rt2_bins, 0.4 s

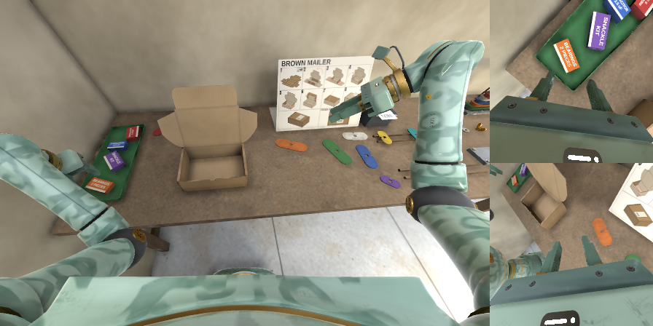R 534 -260 265, 19 66 -73, 89 -43 -17, 39. L 400 502 128, 28 20 -94, 62 -78 2, 62. Base. Head 0 54. Camera 145 0 567, 58 0 -81, 0 -100 0

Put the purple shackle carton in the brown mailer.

0 128 128 128 128 128 128 164 128 128 128 128 128 128 111 166 125 117 128 128
